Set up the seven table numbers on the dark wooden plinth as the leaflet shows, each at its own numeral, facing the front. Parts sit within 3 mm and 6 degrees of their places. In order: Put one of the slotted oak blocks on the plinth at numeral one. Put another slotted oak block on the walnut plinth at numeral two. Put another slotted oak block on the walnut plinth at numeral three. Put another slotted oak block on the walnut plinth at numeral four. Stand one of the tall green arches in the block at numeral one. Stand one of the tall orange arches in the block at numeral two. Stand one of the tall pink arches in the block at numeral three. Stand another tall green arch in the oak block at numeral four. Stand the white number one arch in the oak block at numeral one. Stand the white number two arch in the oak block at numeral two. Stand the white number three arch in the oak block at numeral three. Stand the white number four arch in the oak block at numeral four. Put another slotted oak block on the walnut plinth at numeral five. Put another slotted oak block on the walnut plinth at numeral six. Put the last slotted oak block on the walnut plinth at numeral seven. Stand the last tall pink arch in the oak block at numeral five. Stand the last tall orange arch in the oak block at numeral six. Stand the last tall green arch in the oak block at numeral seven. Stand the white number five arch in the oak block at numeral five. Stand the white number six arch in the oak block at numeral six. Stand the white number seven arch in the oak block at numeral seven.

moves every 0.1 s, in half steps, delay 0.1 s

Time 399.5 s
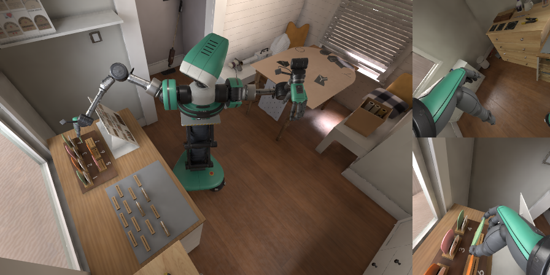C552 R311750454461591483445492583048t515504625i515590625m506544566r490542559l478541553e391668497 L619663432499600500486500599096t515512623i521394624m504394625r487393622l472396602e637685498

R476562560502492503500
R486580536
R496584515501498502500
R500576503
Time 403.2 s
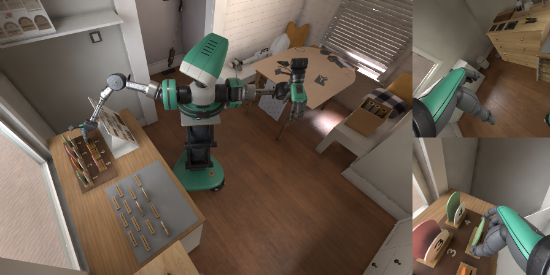C552 R305780464471593478439500580049t515503624i515590625m506544566r490542559l478541553e386681493 L619663432499600500486500599096t515512623i521394624m504394625r487393622l472396602e637685498

R499504498500500497500
R496508498502500496500
R497510500
R500508500502500499500
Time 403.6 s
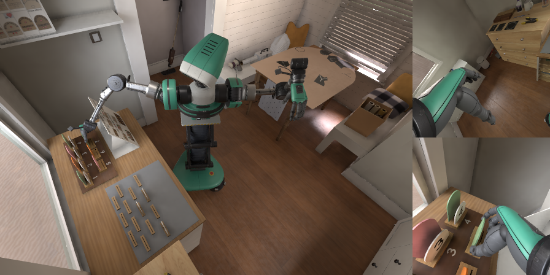C552 R305781464473594478439501580049t515503624i515590625m506544566r490542559l478541553e386682492 L619663432499600500486500599096t515512623i521394624m504394625r487393622l472396602e637685498

R500504500
hold
R500502500
Rt501506500i500495500
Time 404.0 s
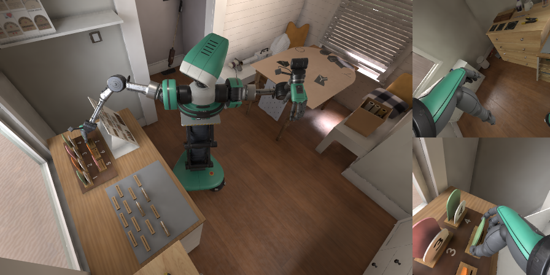C552 R305782464473594479439500580049t515503624i515590625m506544566r490542559l478541553e385683492 L619663432499600500486500599096t515512623i521394624m504394625r487393622l472396602e637685498

Rt500502500i500498500
Rt500499500i500501500
Rt500499500i500501500
Rt500498500i500502500
Rt500497500i500502500
Rt500494500i500505500m500500501r500500501l500500501
Rt500493500i500507500m500500504r500500502l500500502
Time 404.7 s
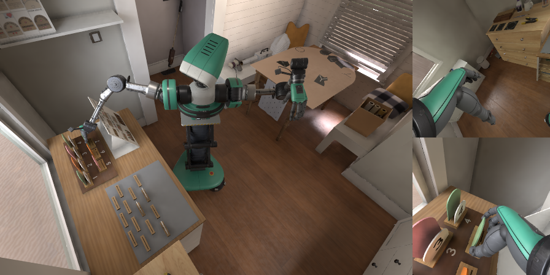C552 R305783464473594479439501580052t515501624i515593625m506544566r490542559l478541553e385683491 L619663432499600500486500599096t515512623i521394624m504394625r487393622l472396602e637685498

Rm500500506l500500503
Rm500500506r500500502
Rr500500502
Rr500500502l500500502
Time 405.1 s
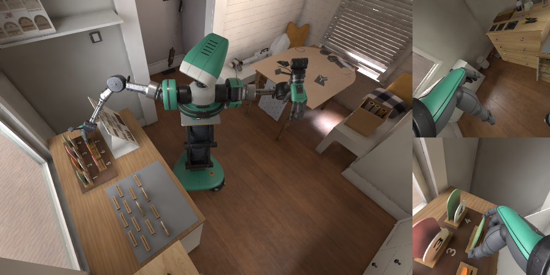C552 R305783464473594479439500580063t515494624i515600625m506544572r490542561l478541556e385683491 L619663432499600500486500599096t515512623i521394624m504394625r487393622l472396602e637685498

Rm500500501r500500502
Rr500500502
Rr500500502
Rl501499501
Rr500499501
R500496500r500499501
R500482500
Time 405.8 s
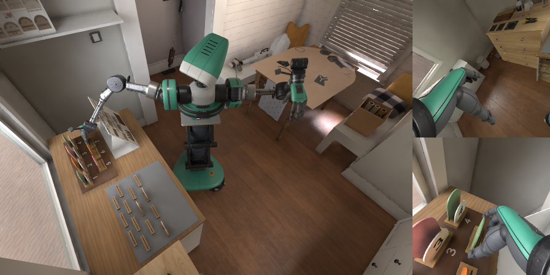C552 R305783464473594479439500580063t515494624i515600625m506544574r490541565l478540559e385683491 L619663432499600500486500599096t515512623i521394624m504394625r487393622l472396602e637685498

R500466500l500499501
R500448500
R504436495
R518434477500498500500
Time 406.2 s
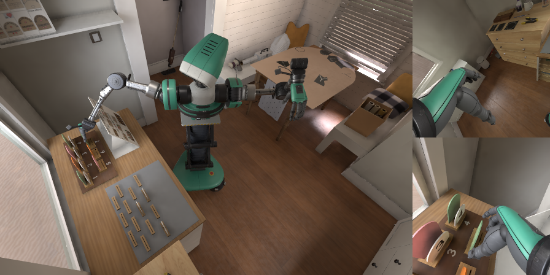C552 R305776464473594479440500580063t515494624i515600625m506544574r490540566l478539560e386679494 L619663432499600500486500599096t515512623i521394624m504394625r487393622l472396602e637685498

R537442455500496500500
R553462436500496500500
R562484425500496500500
R566498420499496498500
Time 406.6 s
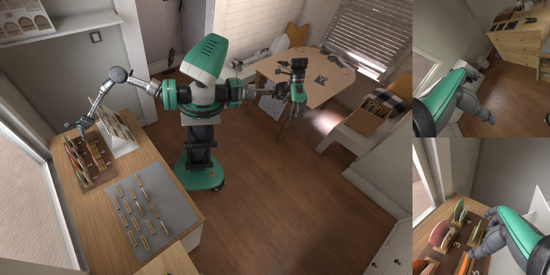C552 R312764455473594479438500578063t515494624i515600625m506544574r490540566l478539560e389672497 L619663432499600500486500599096t515512623i521394624m504394625r487393622l472396602e637685498

R566502420499496498500
R566504420500496500500
R566506420500496500500
R568508419499494498500
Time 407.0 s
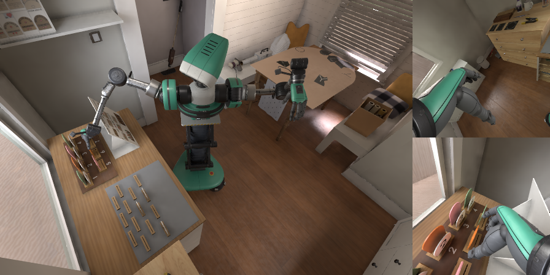C552 R327763437474594478436500577063t515494624i515600625m506544574r490540566l478539560e388674493 L619663432499600500486500599096t515512623i521394624m504394625r487393622l472396602e637685498

R566508420
R560508429498496501500
R553508439498496501500
R538506454
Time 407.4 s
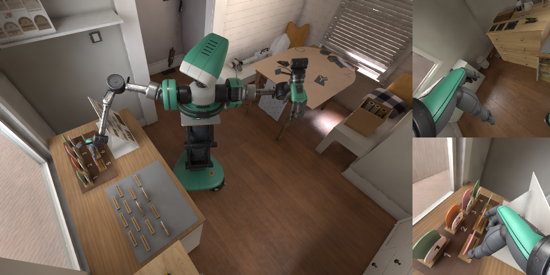C552 R341765420475594477433501574063t515494624i515600625m506544574r490540566l478539560e386682486 L619663432499600500486500599096t515512623i521394624m504394625r487393622l472396602e637685498

R524504471
R511502488
hold
hold
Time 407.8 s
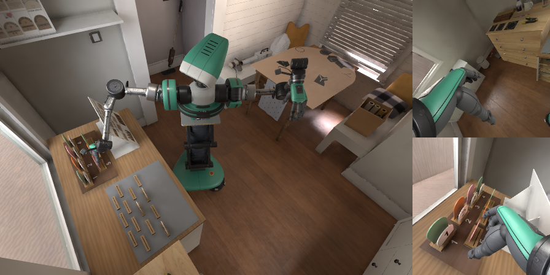C552 R347766413475594476433501574063t515494624i515600625m506544574r490540566l478539560e385687482 L619663432499600500486500599096t515512623i521394624m504394625r487393622l472396602e637685498

hold
B502506497
B505517493
R506496498 B509529488
B513539483
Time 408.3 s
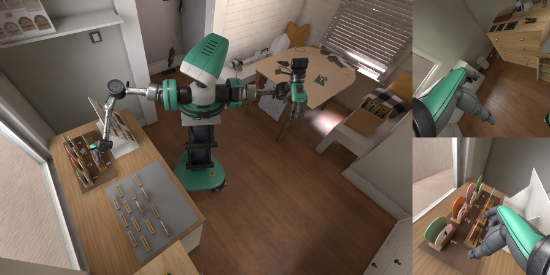C552 R348767414475594476433502574063t515494624i515600625m506544574r490540566l478539560e388687483 L620662431500600500487500599096t515512623i521394624m504394625r487393622l472396602e641685496

B516548479
B518555477
B520558475
B520559474
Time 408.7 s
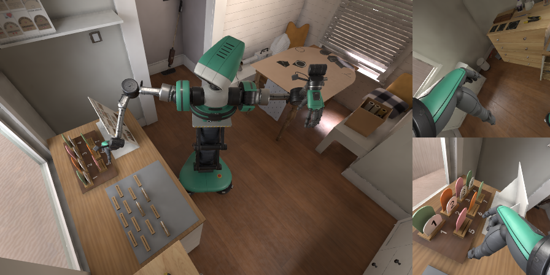C552 R366766420473594478438501578063t515494624i515600625m506544574r490540566l478539560e408687486 L638663420499600500493500600096t515512623i521394624m504394625r487393622l472396602e661685484

B520558475
B518554477
B516548479
B513539483
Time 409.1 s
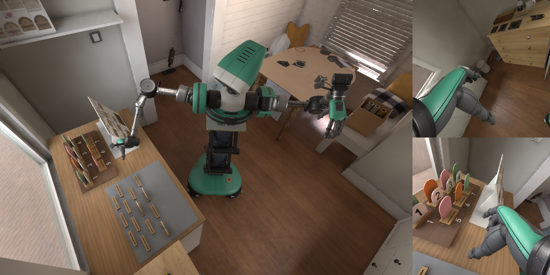C552 R386766426472594480444501583063t515494624i515600625m506544574r490540566l478539560e433687489 L658663405499600500501500600096t515512623i521394624m504394625r487393622l472396602e685685468

B510528488
B505517493
hold
hold
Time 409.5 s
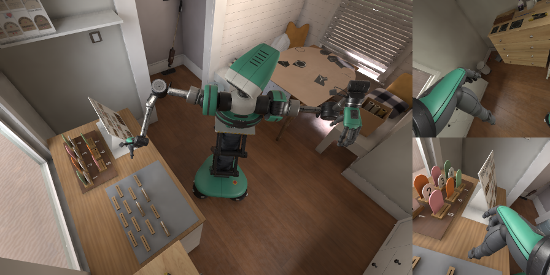C552 R397765428471594481447501585063t515494624i515600625m506544574r490540566l478539560e446687489 L668663396499600501505499600096t515512623i521394624m504394625r487393622l472396602e697685458

hold
hold
hold
R513500482
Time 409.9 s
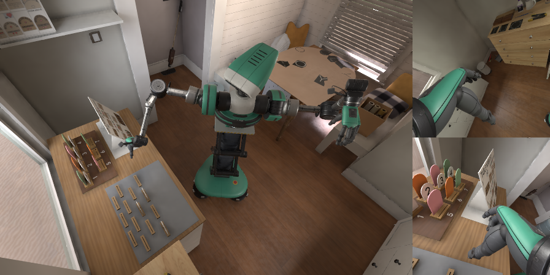C552 R396766429471594481447501585063t515494624i515600625m506544574r490540566l478539560e446687490 L666662398499600500505500600096t515512623i521394624m504394625r487393622l472396602e697685458

R521504464500498500500
R529510445
R539512426500496500500
R549514413
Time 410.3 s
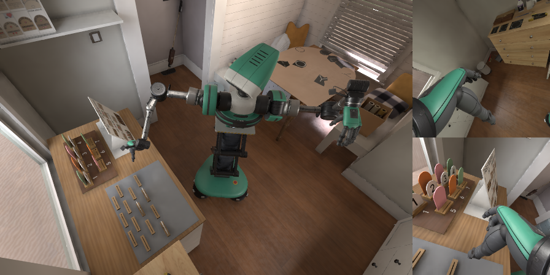C552 R400767421471594481446501584063t515494624i515600625m506544574r490540566l478539560e445693486 L667663397499600500505500600096t515512623i521394624m504394625r487393622l472396602e697685458

R552514408499496501500
R553516406499496501500
R553516406499496501500
R552518408499496501500
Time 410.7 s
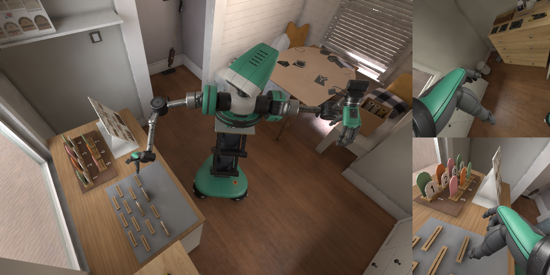C552 R411770401472594480444501583063t515494624i515600625m506544574r490540566l478539560e447712473 L667663397499600500505500600096t515512623i521394624m504394625r487393622l472396602e697685458

R553520409500494500500
R553524409
R549528413499496501500
R538542436
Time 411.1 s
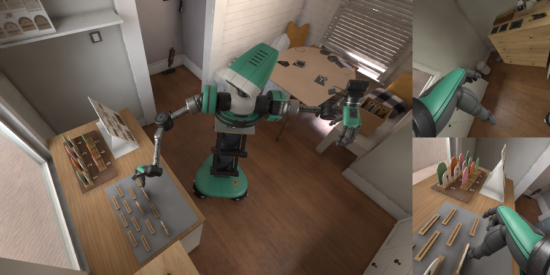C552 R422775381473594479441501581063t515494624i515600625m506544574r490540566l478539560e456725454 L667662397499600500505500600096t515512623i521394624m504394625r487393622l472396602e697685458

R524552462499498501500e532516462
R508548483499498501500
R500532497
R500518503
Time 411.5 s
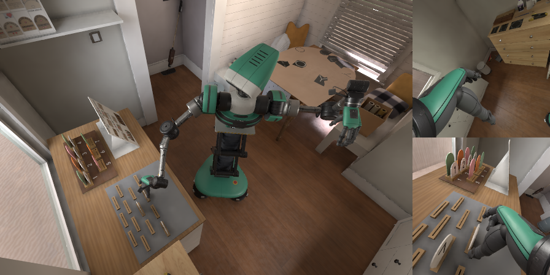C552 R428784371473594479440501580063t515494624i515600625m506544574r490540566l478539560e464729444 L667663397499600500505500600096t515512623i521394624m504394625r487393622l472396602e697685458

R499506501
hold
R500500500
hold
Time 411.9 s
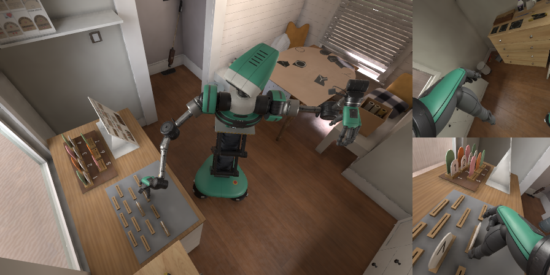C552 R428787371473594478440501580063t515494624i515600625m506544574r490540566l478539560e465730444 L667663397499600500505500600096t515512623i521394624m504394625r487393622l472396602e697685458

hold
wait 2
R499512499
R499526496500498500500
R499532496
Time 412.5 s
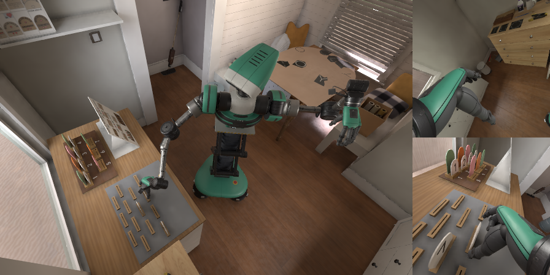C552 R428788371473594478440501580063t515494624i515600625m506544574r490540566l478539560e465730444 L667663397499600500505500600096t515512623i521394624m504394625r487393622l472396602e697685458

R499528499
R500520500
R501512501
hold
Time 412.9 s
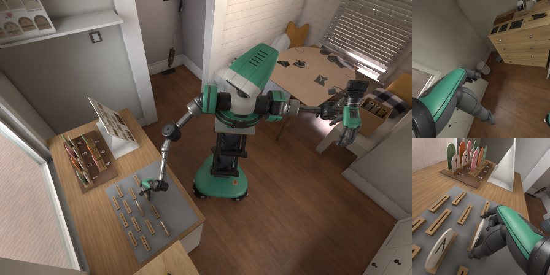C552 R427794370473594478439501579063t515494624i515600625m506544574r490540566l478539560e467732443 L667663397499600500505500600096t515512623i521394624m504394625r487393622l472396602e697685458

R500502500
Rt500504500i500495500
Rt500507500i500493500
Ri500494500
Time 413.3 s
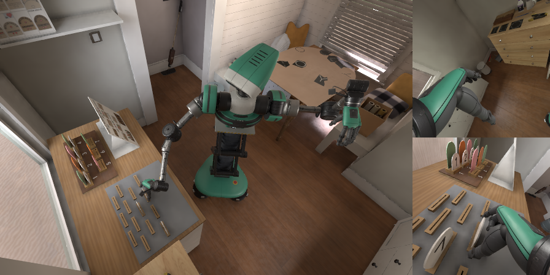C552 R428795370473594478439501579061t515495624i515599625m506544574r490540566l478539560e467733443 L667663397499600500505500600096t515512623i521394624m504394625r487393622l472396602e697685458

Rt500506500i500494500
Ri500496501
Rt500508501i500492501m500500498r500500498l501501498
Ri500492501m500500497r500500497
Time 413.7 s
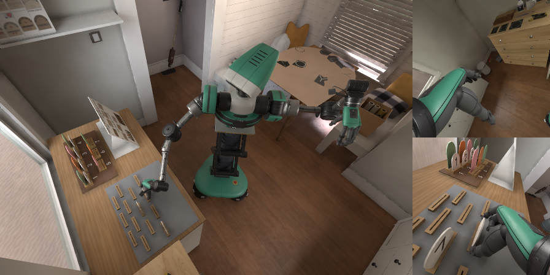C552 R428795370473594478439501579050t515502624i515591625m506544574r490540566l478539560e467733443 L667663397499600500505500600096t515512623i521394624m504394625r487393622l472396602e697685458

Rm500500497l501501497
Rm500500497r500500497
Rm500500497r500500497l500500498
Rm500500497l500500498
R500496500
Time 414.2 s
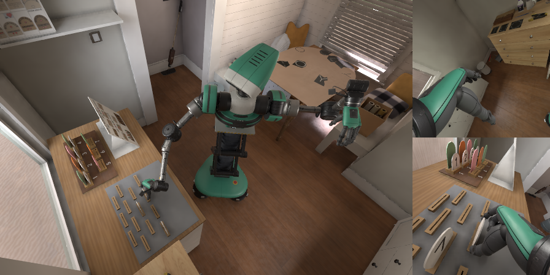C552 R428795370473594478439501579049t515503625i515590626m506544570r490541562l479540556e467733443 L667663397499600500505500600096t515512623i521394624m504394625r487393622l472396602e697685458

R500484500m500500498r500501498l500501498
R499470501
R493462507
R485460516
